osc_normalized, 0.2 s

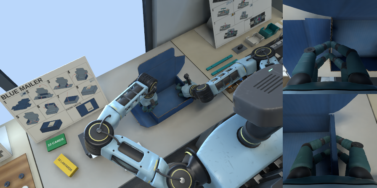R 466 -108 811, 71 -3 -70, 0 -100 3, 3, tips 19 -4 126, 19 15 129, -19 15 128, -19 -4 124. L 440 120 853, 2 0 -100, 2 -100 0, 0, tips 18 7 130, 19 -2 130, -19 -7 132, -19 3 131. Base. Camera 22 344 1752, 48 -22 -85, -51 -86 -6

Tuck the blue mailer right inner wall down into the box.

[-0.005, 0.001, 0.003, 0.000, 0.000, 0.000, 1.00, 0.000, 0.023, 0.002, 0.000, -0.023, -0.017, 0.000, -0.021, -0.019, 0.000, 0.010, 0.005, 0.000, 0.000, 0.000, 0.000, 0.000, 0.000, 1.00, 0.000, 0.000, 0.000, 0.000, 0.000, 0.000, 0.000, 0.000, 0.000, 0.000, 0.000, 0.000, 0.000, 0.000, 0.000]
